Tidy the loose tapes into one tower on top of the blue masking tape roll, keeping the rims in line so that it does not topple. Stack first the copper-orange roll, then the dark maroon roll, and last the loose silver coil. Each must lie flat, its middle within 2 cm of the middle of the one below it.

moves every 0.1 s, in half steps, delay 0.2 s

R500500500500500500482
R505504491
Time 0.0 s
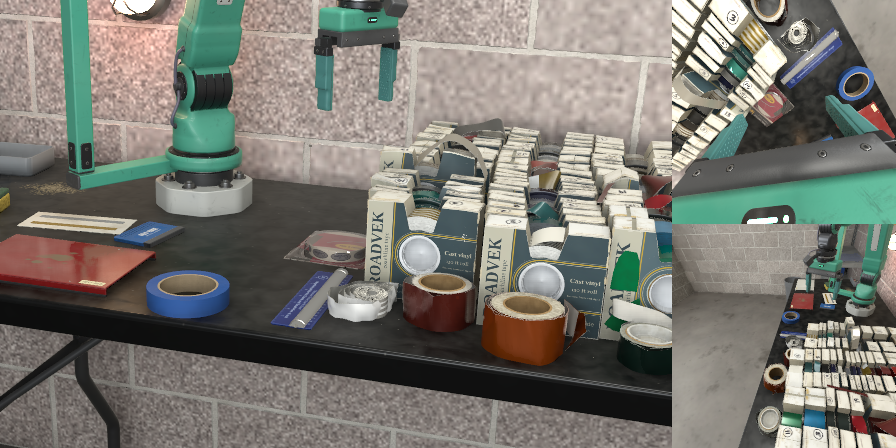C518 R510567584500600500429500429110

R513510477
R530520454497502497500
R547530426493506496500
R561538403488508492500
R570546390487508491500
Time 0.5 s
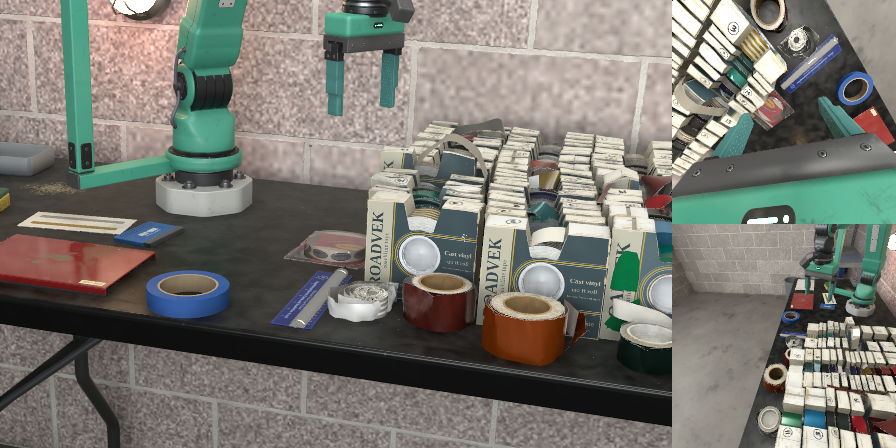C518 R514569578501600499428500430092

R574550386484508488500
R578552384484510488500
R580554386483510486500
R583556388483508486500
R583564394483508486500
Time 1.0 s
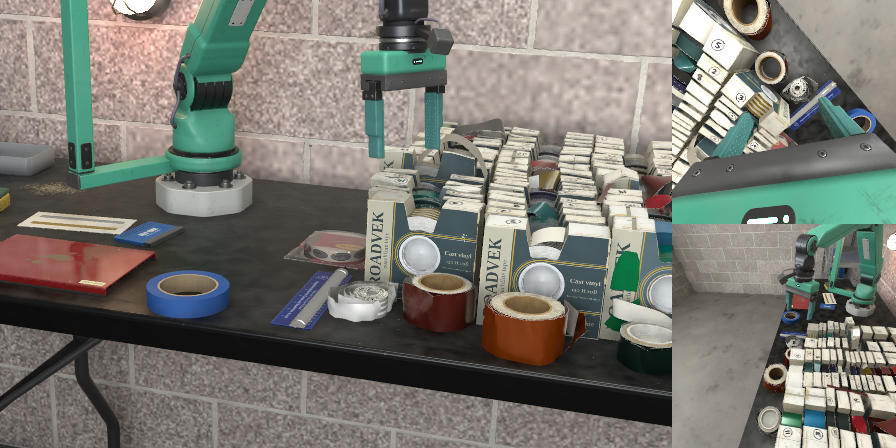C518 R529579554508599489424499435092

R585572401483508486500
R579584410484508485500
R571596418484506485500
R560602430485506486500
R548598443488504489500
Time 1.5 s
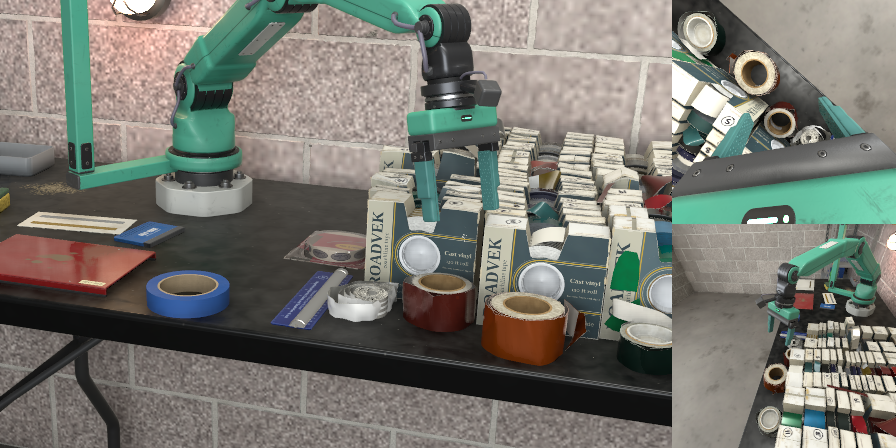C518 R546595534516596477420499440092

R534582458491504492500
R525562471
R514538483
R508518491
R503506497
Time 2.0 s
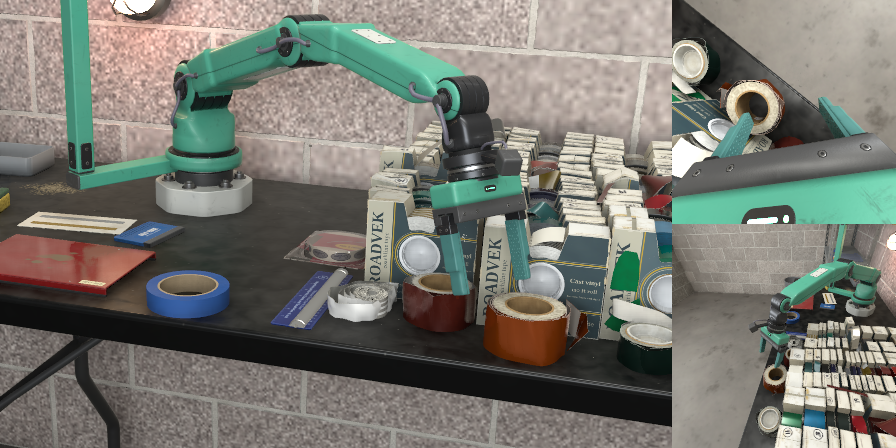C518 R553611525521594471419500442092

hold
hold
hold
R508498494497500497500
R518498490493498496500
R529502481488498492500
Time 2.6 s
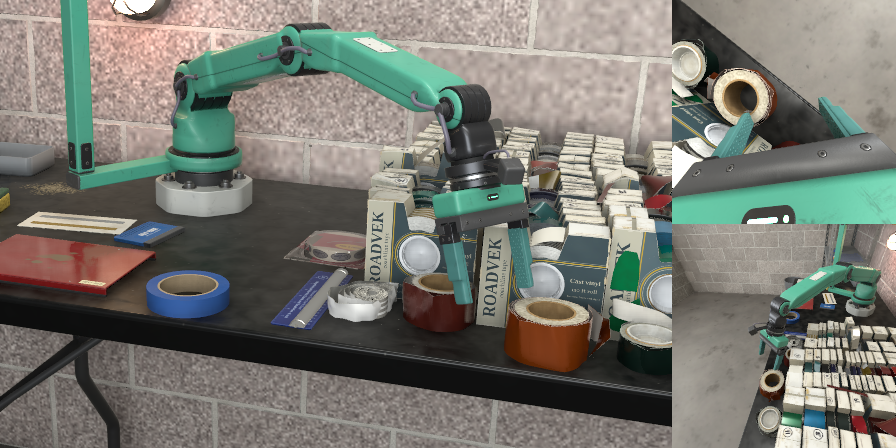C518 R554612524521593471419500442092

R535508478486498489500
R532524478484498488500
R522542482487498491500
R514556485
R509560487
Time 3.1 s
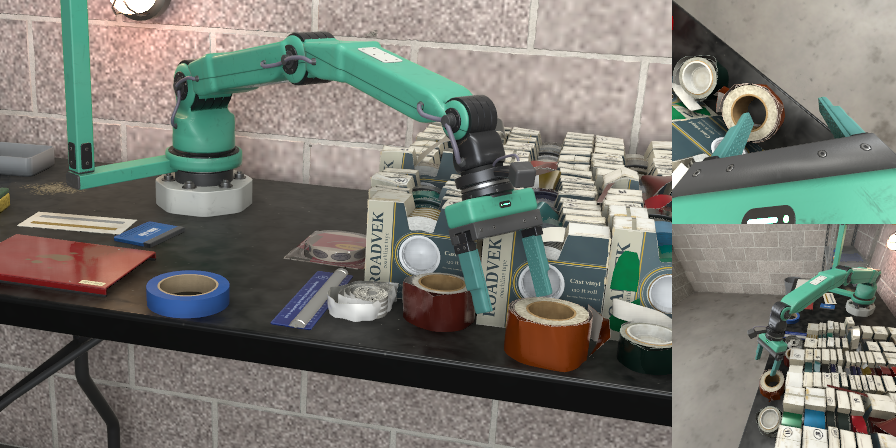C518 R560615520528589462419500441092

R508550488499500499500
R505538491
R504520496
R501510499
hold
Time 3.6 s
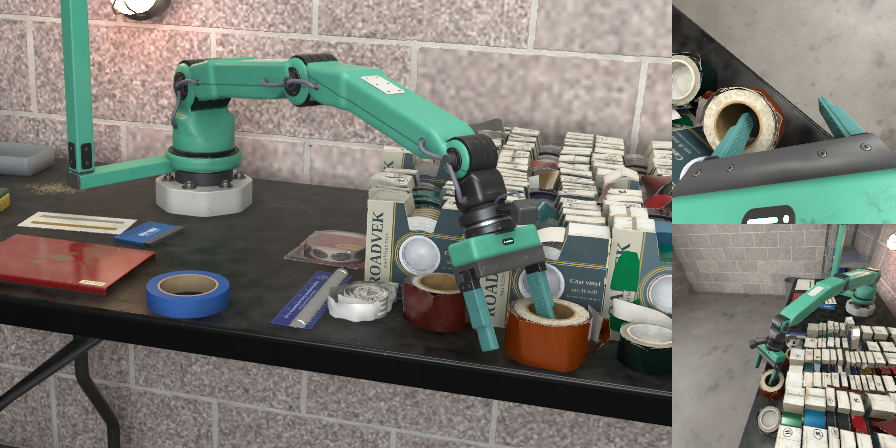C518 R561625518529588461420500441092

R500502500500500500460
R500502500500500500460
R500500500500500500460
hold
R499500501500500500460
R497502500500500500460
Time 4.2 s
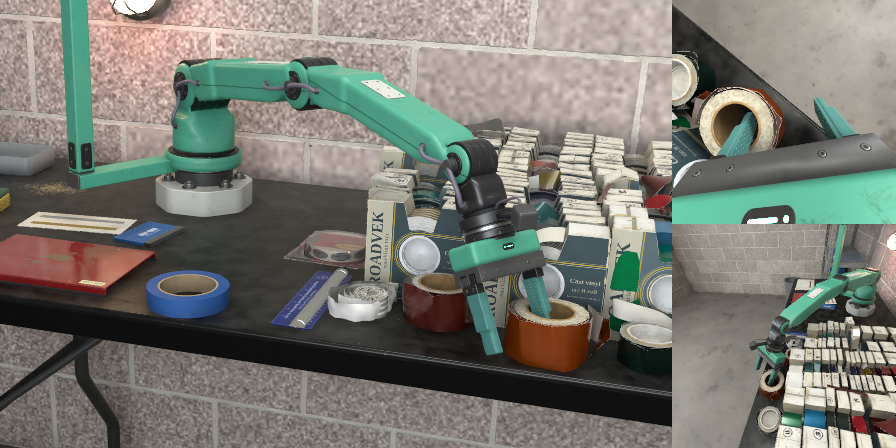C518 R561625518529587461420500441059

R500502500500500500460
R499502499500500500463
hold
hold
hold
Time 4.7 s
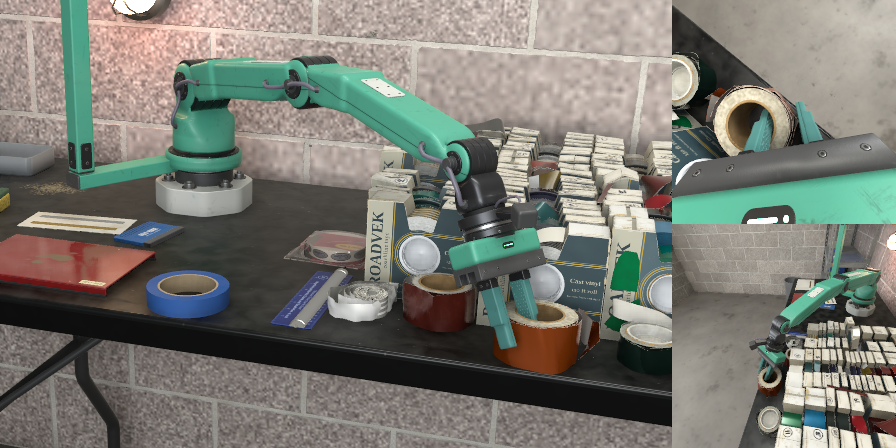C518 R561625518529588461419500441033

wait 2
R497488497
R493468499
R479442502500502500500
R465422508
R447422516500506500500
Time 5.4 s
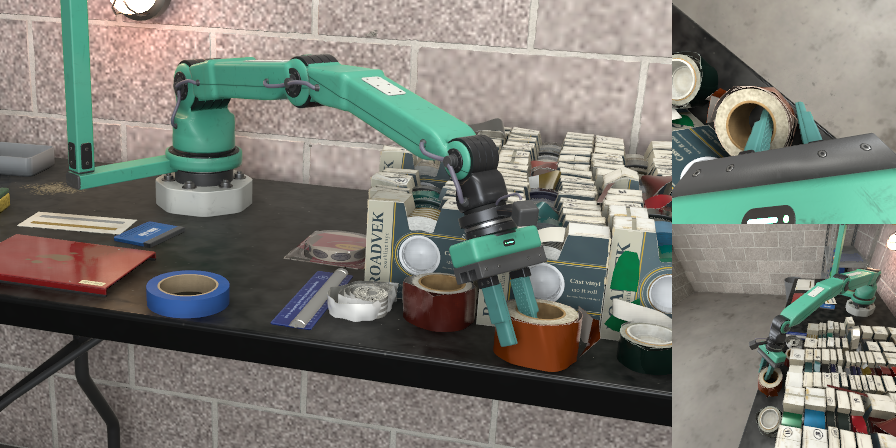C518 R561622519529588461419500441032

R434434526500506500500
R420448529500508500500
R404460536500510500500
R388470540500512500500
R377482544500514500500
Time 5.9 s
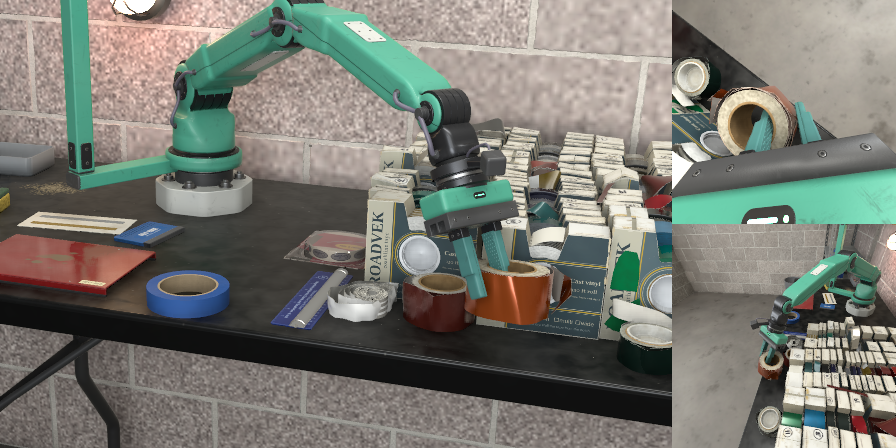C518 R548609522527587460417500444032

R370490545500516500500
R367494548501516501500
R366496547501516501500
R364498545501518501500
R364500545500520500500
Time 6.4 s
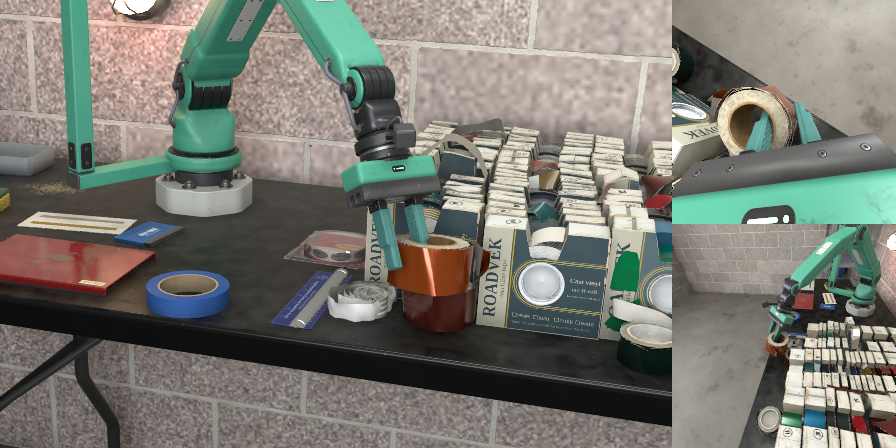C518 R522605532523587457412500453032

R366500547500520500500
R366500547501522501500
R364498545501522501500
R364498545501524501500
R364498545500526500500
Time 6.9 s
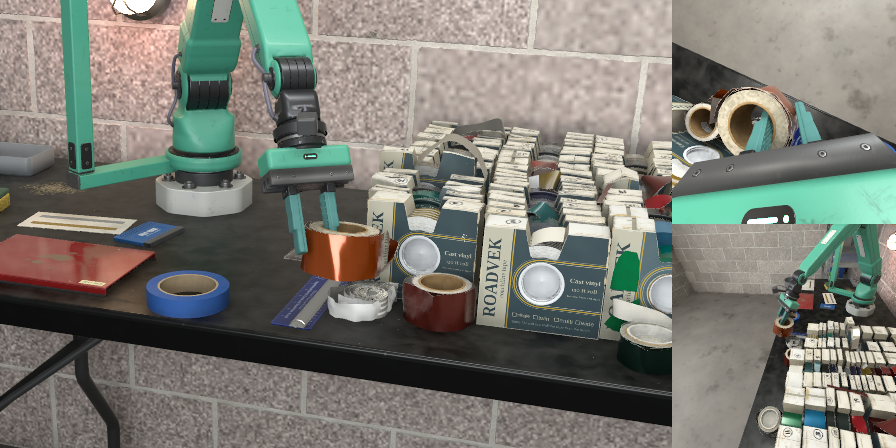C518 R493605541517587454406500466032

R364502545500526500500
R364508545500528500500
R366514544501528501500
R378522539501526501500
R396530534500524500500
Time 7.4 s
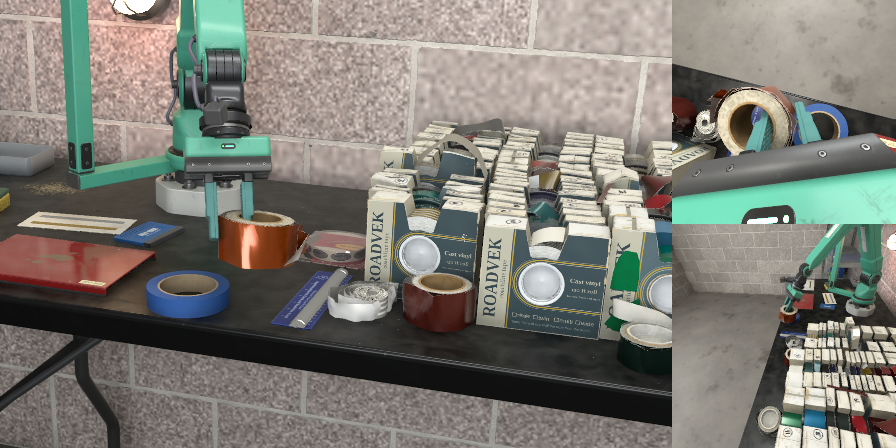C518 R465606551508587452401500484032

R424532525500518500500
R448528517500512500500
R472518509
hold
hold
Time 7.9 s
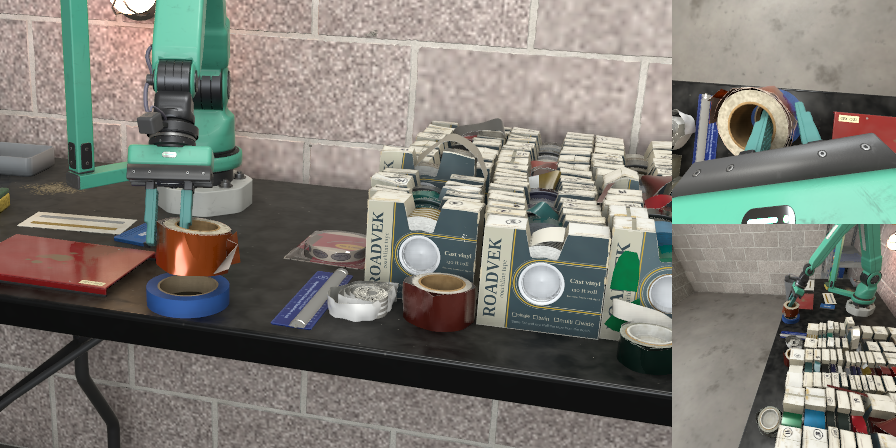C518 R447612557501587451400500498032

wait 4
R504500498
hold
hold
R504498498
hold
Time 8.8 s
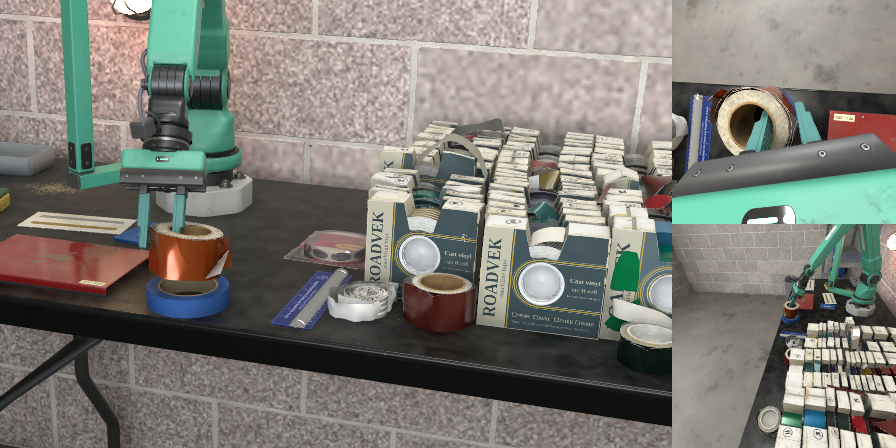C518 R446613557501587451400499498032

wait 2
R502506504504506496500
R500516506507512493500
R500526506511516491500
R500530506511518491500
R502526504
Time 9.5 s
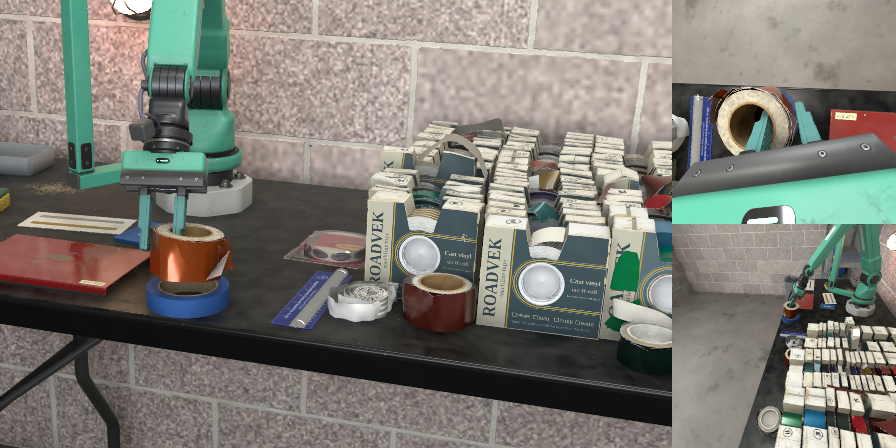C518 R446614558501589454400502502032

R502522504504508496518
hold
hold
hold
hold
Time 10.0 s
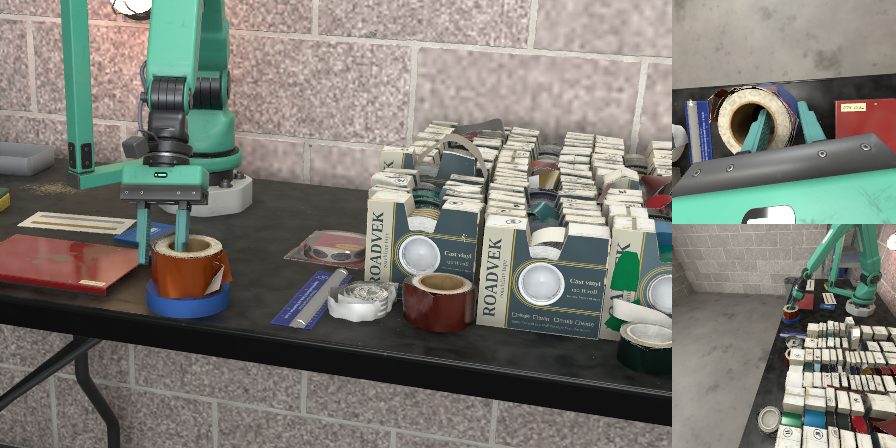C518 R446619558501590457401505510050

hold
hold
hold
R497500500
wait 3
R500484503
R502464507
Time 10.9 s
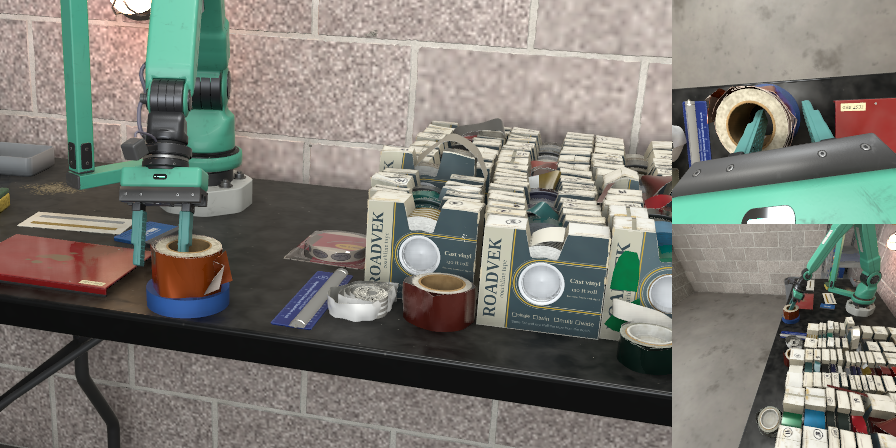C518 R446619558500590457401505510050

R503438511
R509422511501496501496
R531424505503488503500
R558436494506478503500
R583458487509468505500
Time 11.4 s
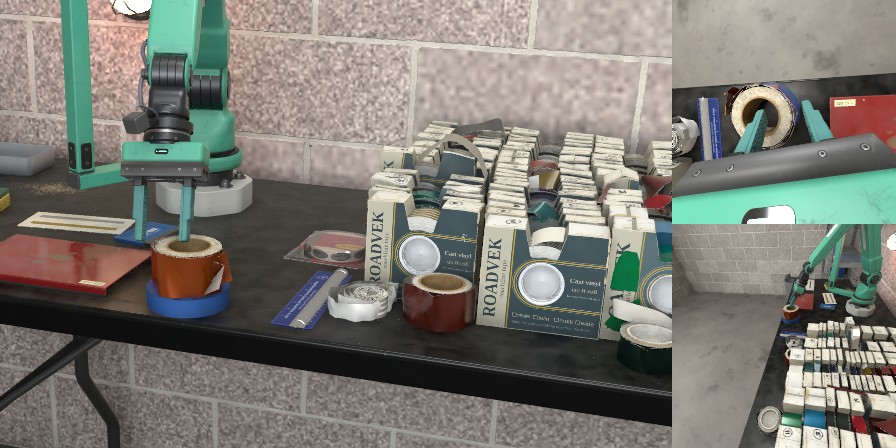C518 R447607560501591458400505507046

R596476486512462508500
R604490485513458509500
R607498485514456511500
R607504485514454511500
R607506485514454511500
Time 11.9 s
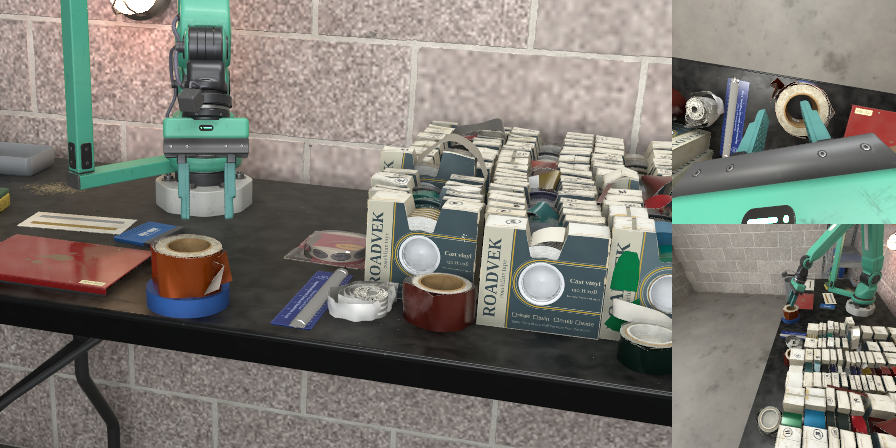C518 R466602557506594466402499481046

R610508485513456509500
R610510485513456509500
R611510484513456509500
R611510484513454509500
R613510485513454509500
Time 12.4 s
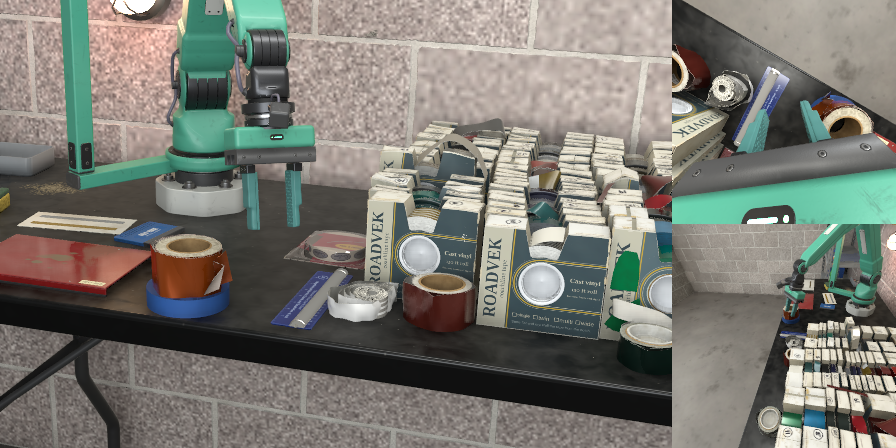C518 R489603553508597479414496450046

R613512485514456511500
R613514485514456511500
R614516484514456511500
R615520482513456509500
R615526482513458509500
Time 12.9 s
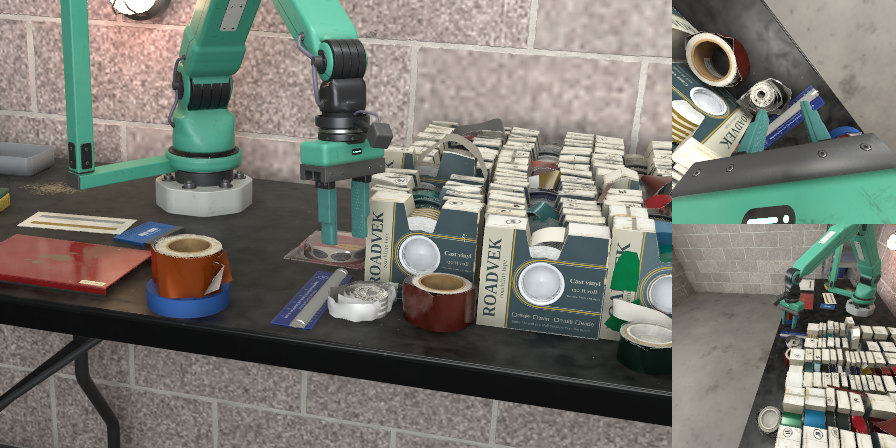C518 R512606550505600492435497424046

R610532482512462508500
R597536484509470505500
R573534486503480503500
R548530490
R527518495500496500500
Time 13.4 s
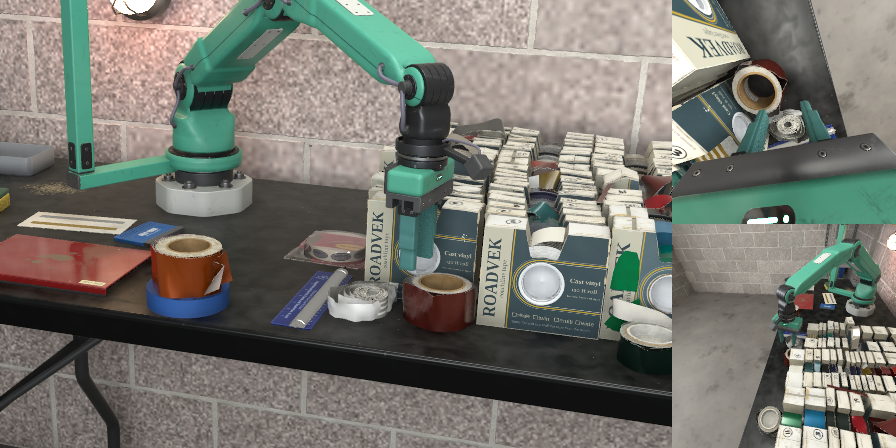C518 R534612546500600500456500410046

hold
hold
hold
hold
R500516497
R498534496
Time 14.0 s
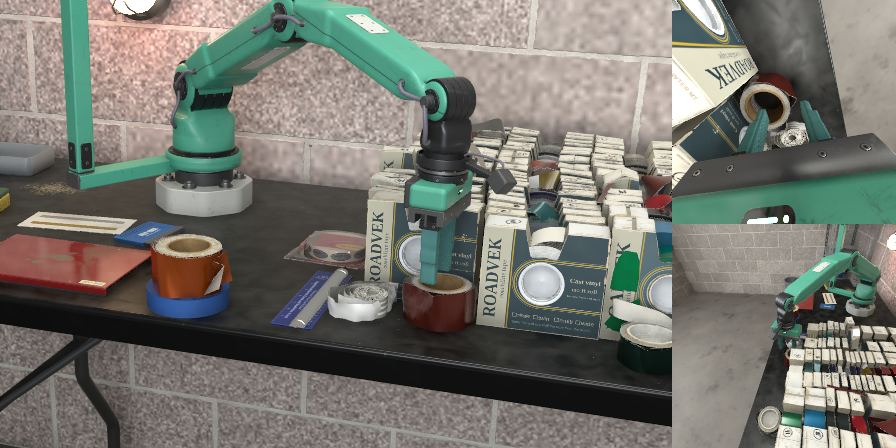C518 R537615546500600500458500409046

R497556497
R499564499
R500558500
R500544500
R500526500
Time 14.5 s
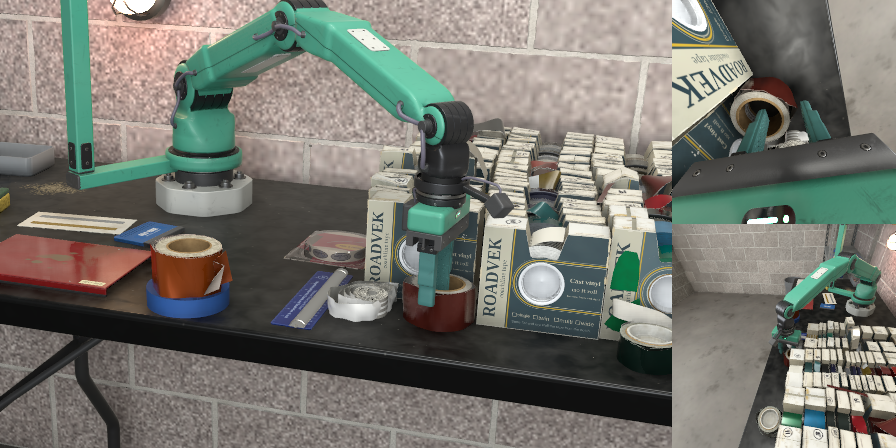C518 R537624545500600500458500409046

hold
R500504500
R500502500500500500460
R500500500500500500460
R500500500500500500460
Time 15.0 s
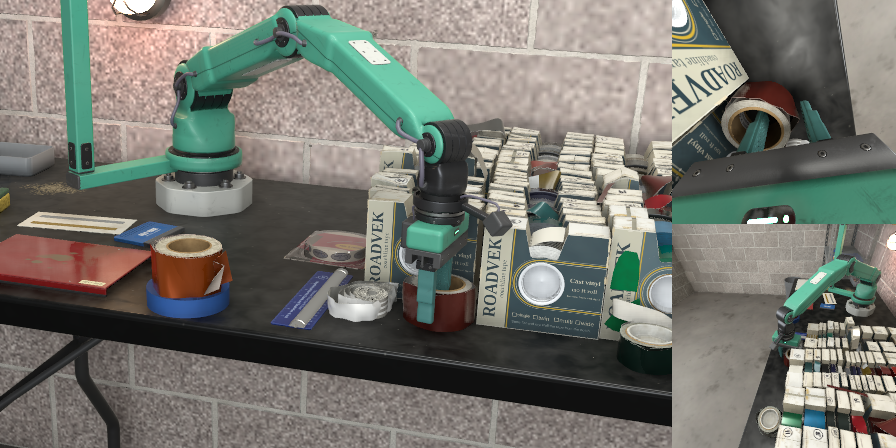C518 R537628545500600500458500409046

R500500500500500500474
hold
R500500500
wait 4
R500482500
R494464500
R476434502500502500500
R451416503500504500500
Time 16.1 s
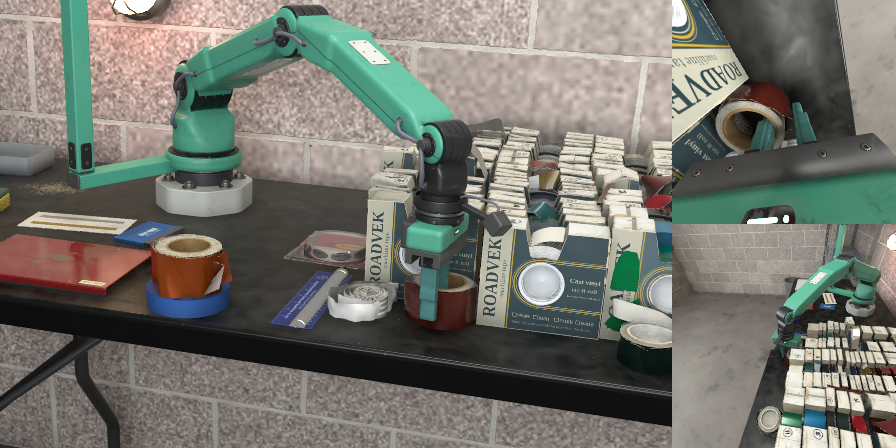C518 R537627545500600500458500409024

R421412505
R397418508500500500500
R380432508500496500500
R370444510
R364454510501494501500
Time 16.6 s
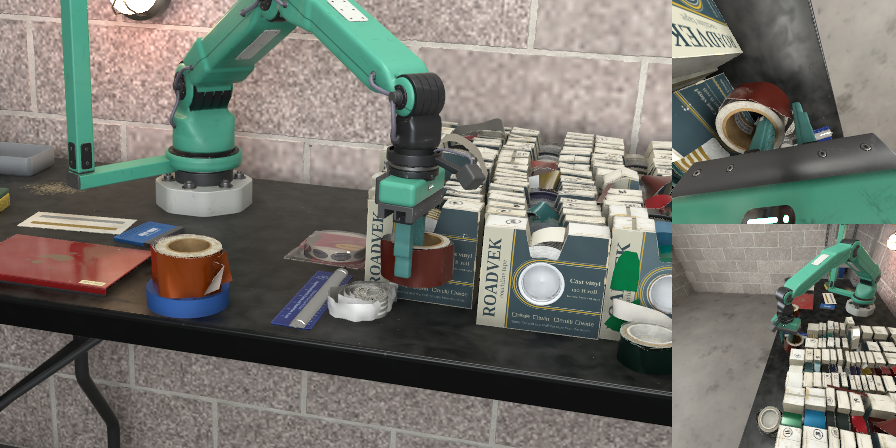C518 R523611546500600500457500410024

R362460510
R362466510
R360470512
R359476510
R359480510
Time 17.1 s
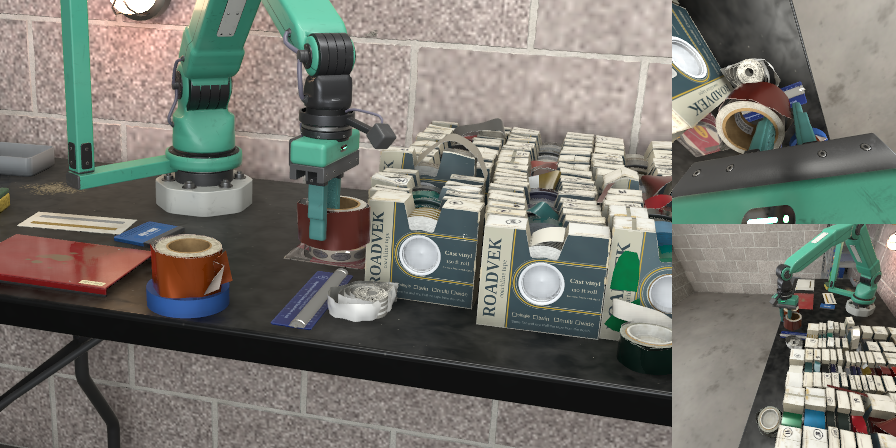C518 R495601548500600500460500408024

R359486510
R362494510500502500500
R373506510500504500500
R391516508500508500500
R421522505500508500500
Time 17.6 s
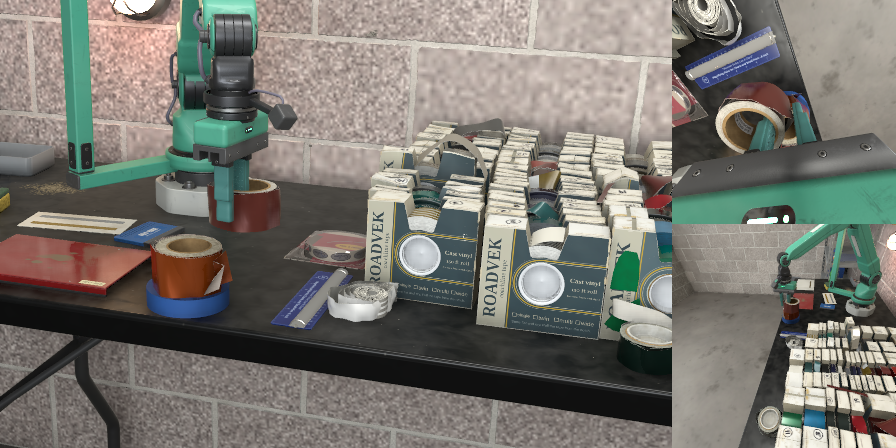C518 R465598551500600500459500409024

R448522503500508500500
R473516502
hold
hold
hold
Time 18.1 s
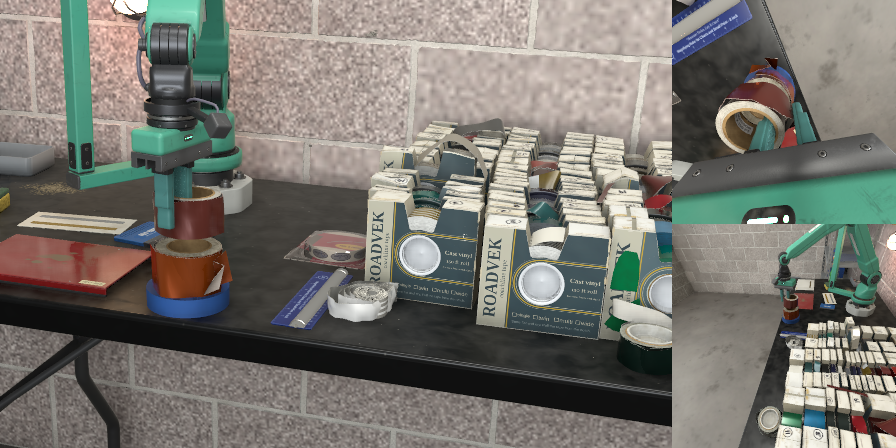C518 R451602552500600500455500411024

R500508497
R498516496
R500522494
R498524496
R500520497
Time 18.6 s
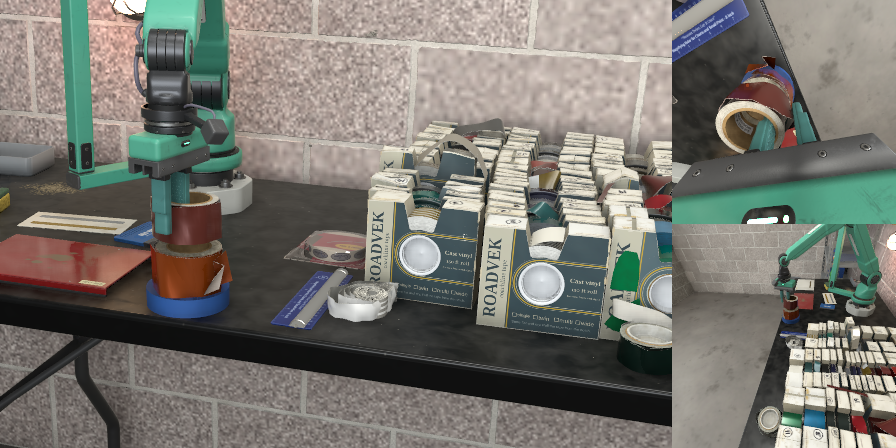C518 R451605551500600500455500411024

R500516500500500500518
R500510500
hold
hold
hold
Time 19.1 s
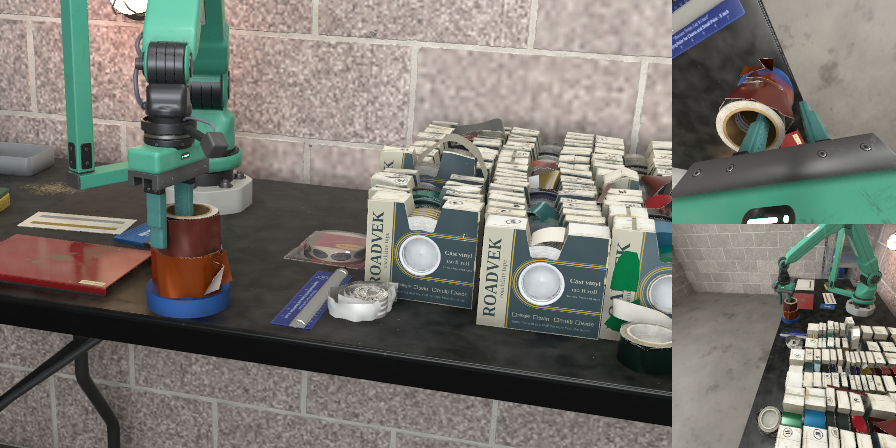C518 R451608551500600499455499411042

hold
R500484500
R500464500
R503438500
R508424500500498500540
R528432502500490500540
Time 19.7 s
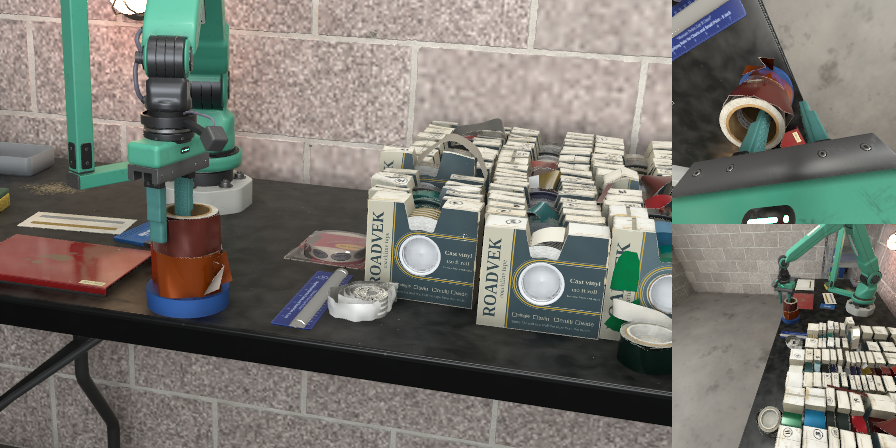C518 R451603551500600500455500411042

R550454505501480501540
R571482509501468501540
R585502511501460501521
R591520511500454500500
R594530511500452500500
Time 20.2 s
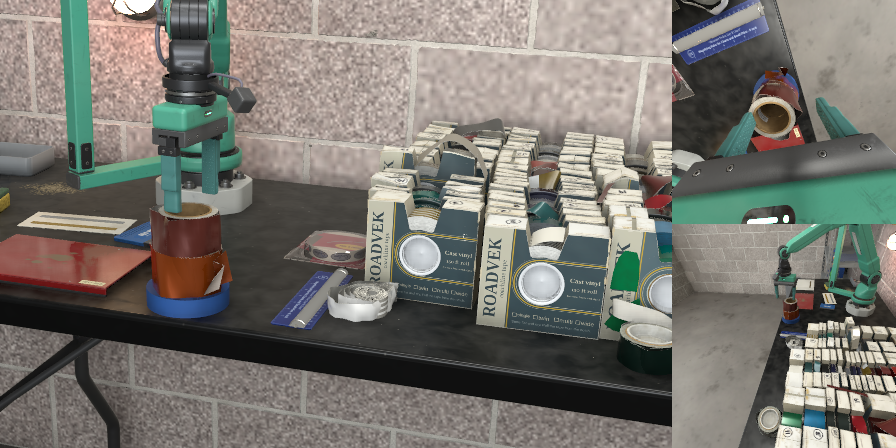C518 R461594552500600500469500405088

R594536511500452500500
R595538512500452500500
R594542511500454500500
R594544511500454500500
R594546511500452500500
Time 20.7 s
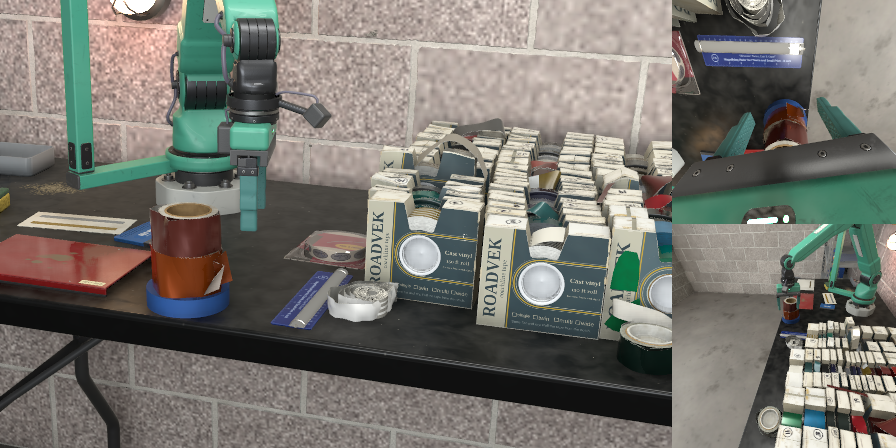C518 R481601554500600500504500400088

R597546511500452500500
R597550511500452500500
R594552511500454500500
R588554511499458499500
R580552509499466499500
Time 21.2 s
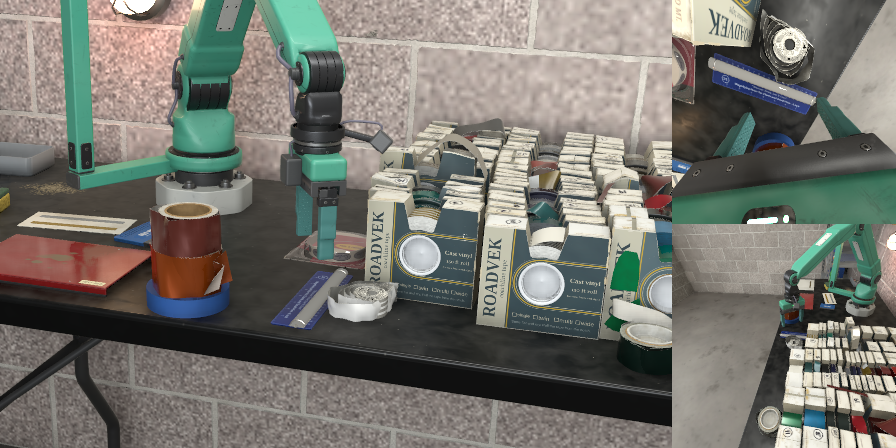C518 R501612557500600501538501407088

R562544506500476500500
R543534504500486500500
R524520503500492500500
hold
hold
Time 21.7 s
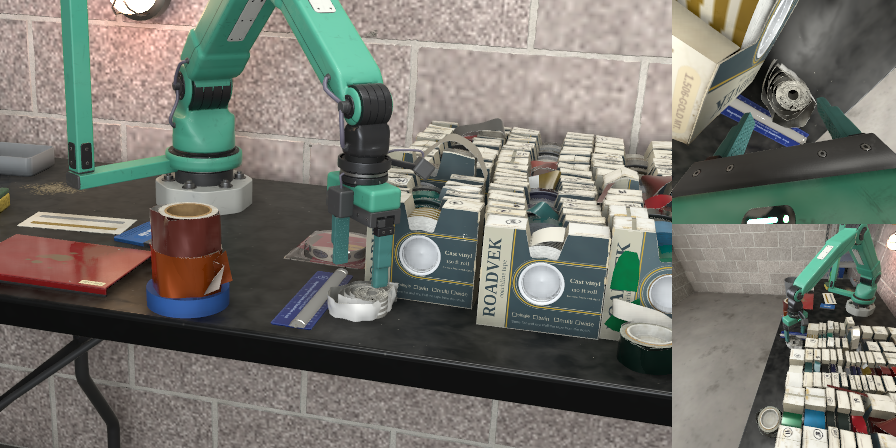C518 R514620558500600500553501415088

hold
hold
R500510494500500500505
R502522489
R502536489
R503544491500502500500
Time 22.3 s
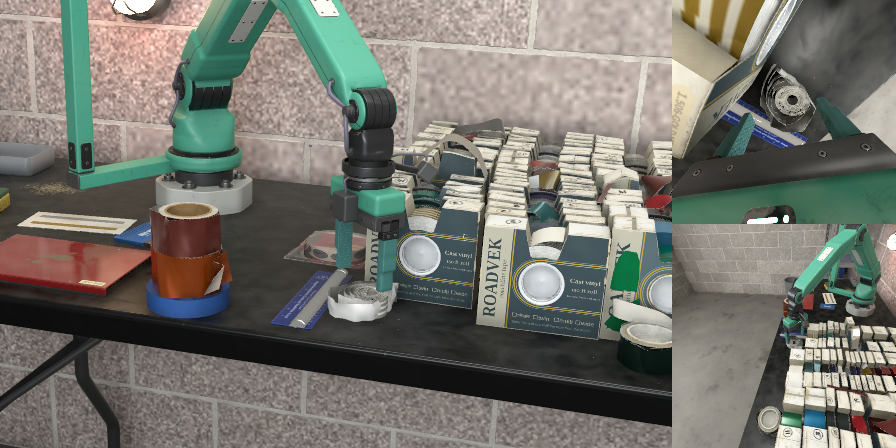C518 R514622557500600500554500416093

R501540496
R501532499
hold
R500508500
hold
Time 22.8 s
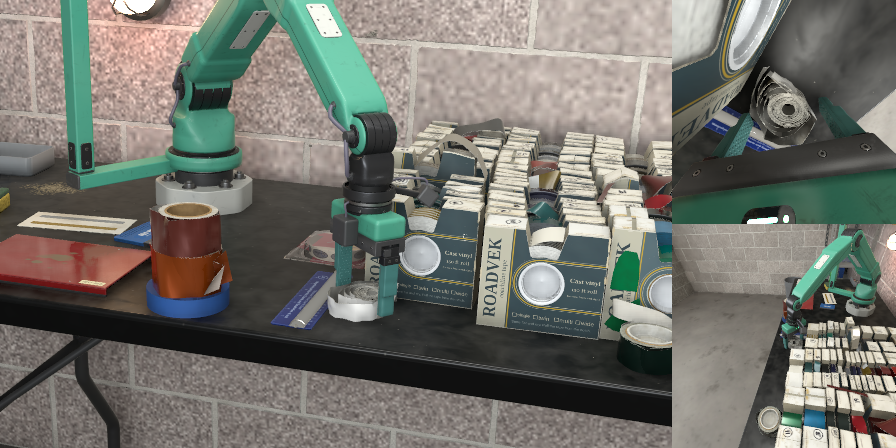C518 R515629556500600500553500415093

R500502500500500500477
hold
hold
hold
hold
hold
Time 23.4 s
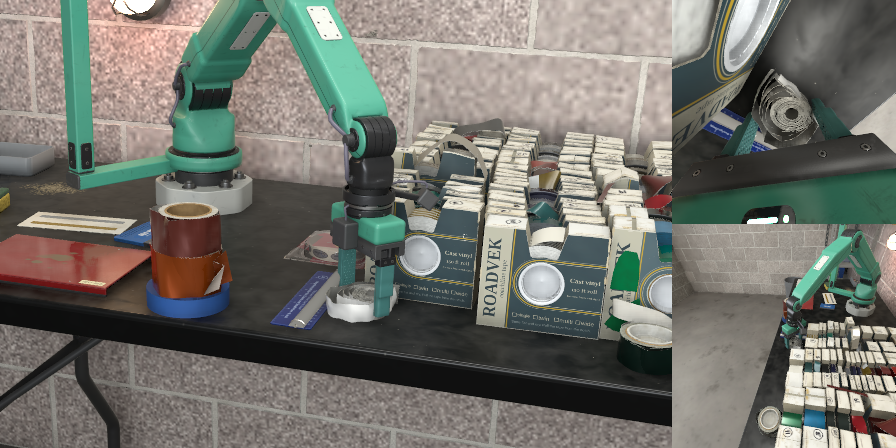C518 R515630556500600500553500415071

R500500500500500500493
hold
hold
hold
R500500500500500500493
R500500500500500500504
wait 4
R500484500
R497466500
R486436500
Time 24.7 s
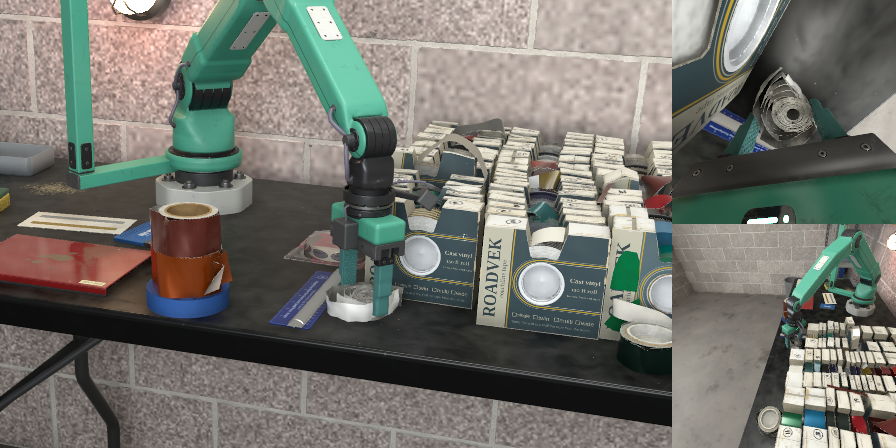C518 R515630556500600500553500415069

R472412501500502500500
R452398502500500500500
R434394504500496500500
R414402504500494500500
R403410505500492500500
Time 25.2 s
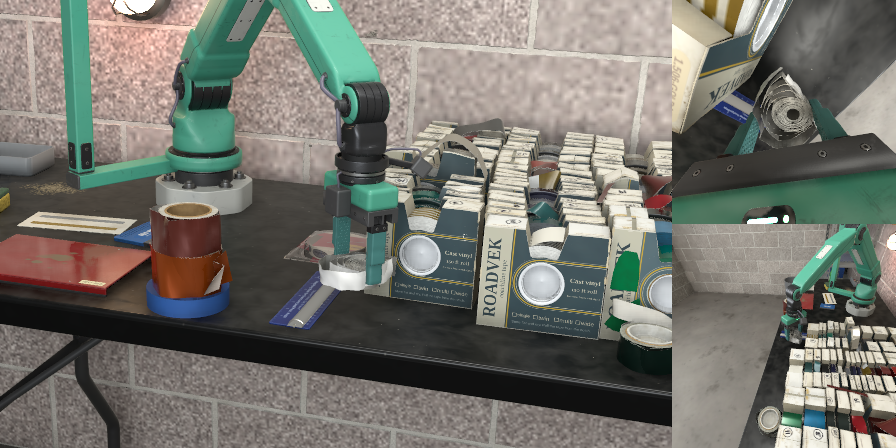C518 R509614556500600500553500415069

R393420506
R387428506501494501500
R381436507
R377444505
R374454505500500500500
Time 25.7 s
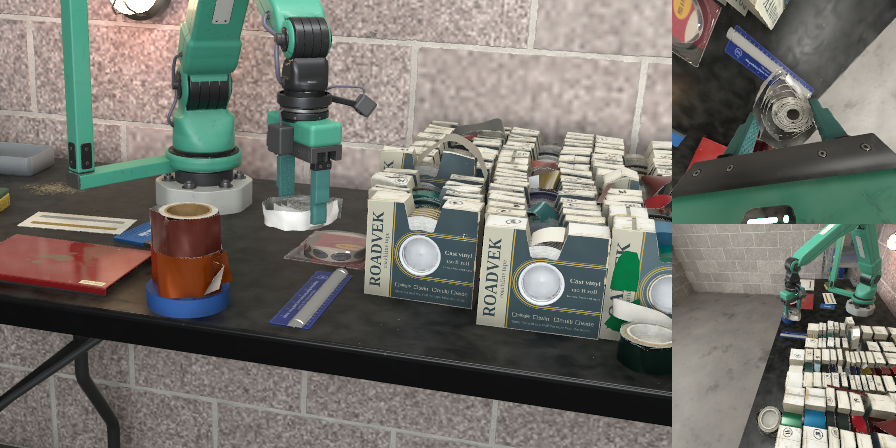C518 R488596558500600500557500418069

R374466505500502500500
R387486506500504500500
R403504505500506500500
R431516504500508500500
R453520503
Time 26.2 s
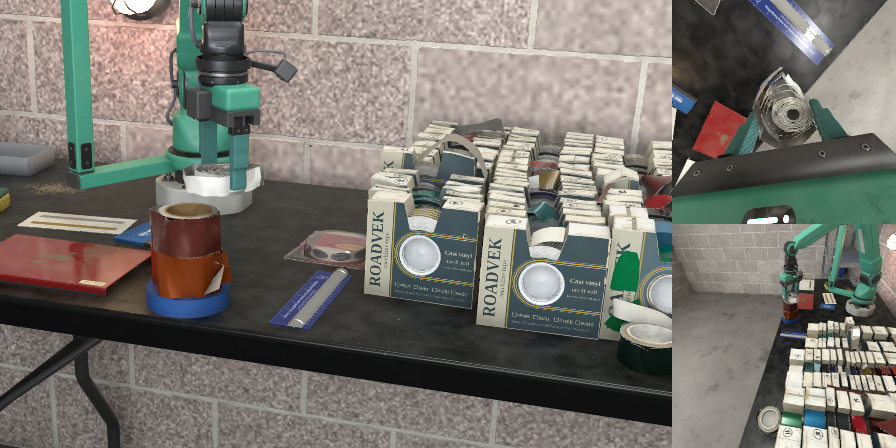C518 R463589559500600500556500417069

R476516502500504500500
hold
hold
hold
hold
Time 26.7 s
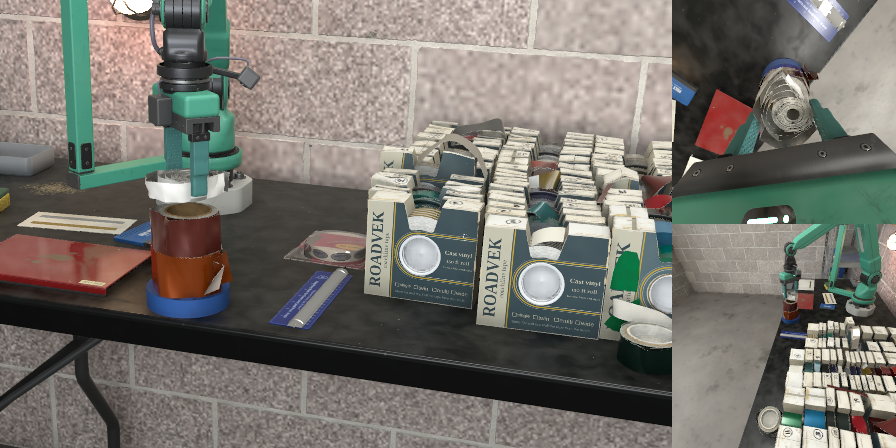C518 R455592559500600500553500415069

R501508501
R503514503
R503522506
R503524506
R502522504
R501516501500498500522
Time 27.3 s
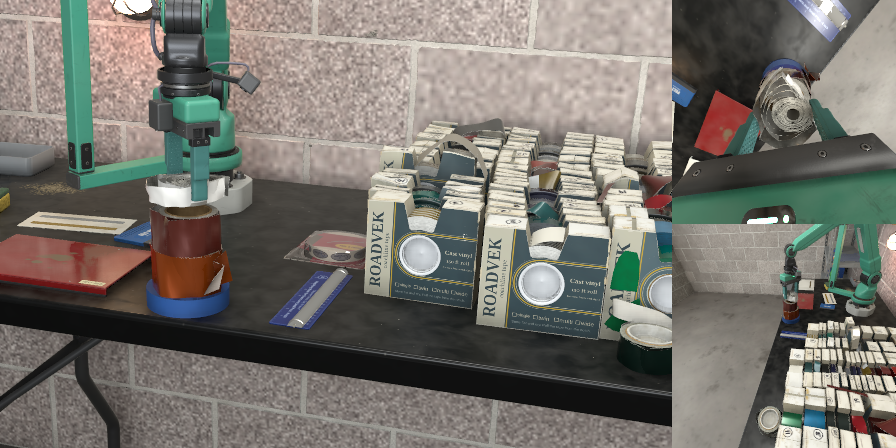C518 R455594560500600500553500415069

R500510500
hold
hold
hold
hold
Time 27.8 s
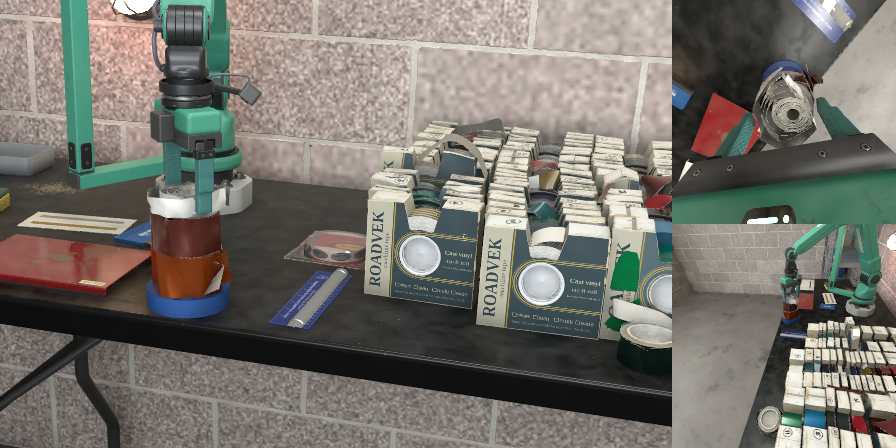C518 R455597560500600500554500416091

R500486500
R500470500
R500444503
R499424510
R498412526
R497410544
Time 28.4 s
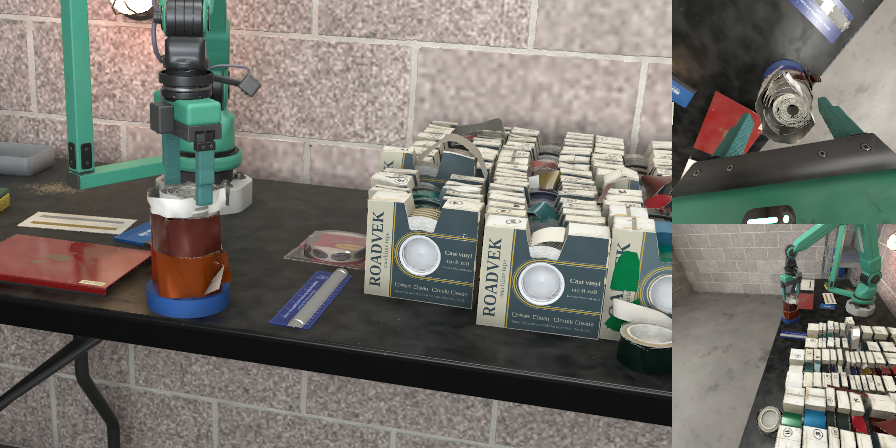C518 R455591561500600500554500416091

R496420554
R495434555
R494454544
R497468530
R498484517
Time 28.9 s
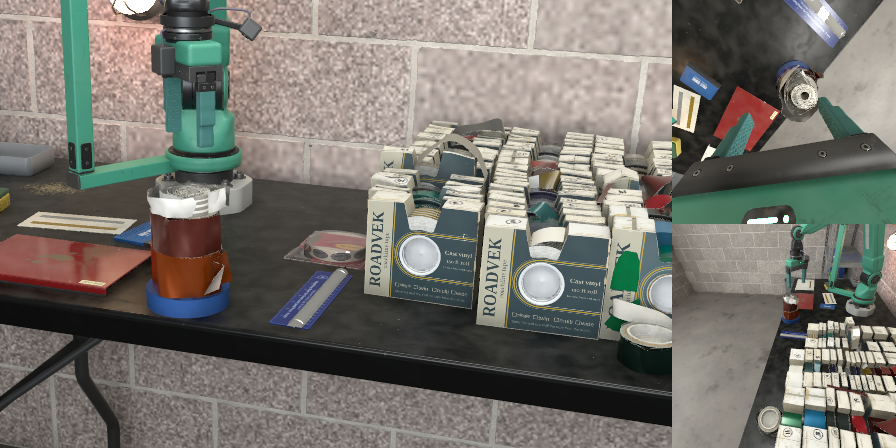C518 R454574570500600500554500416091

hold
hold
hold
hold
hold
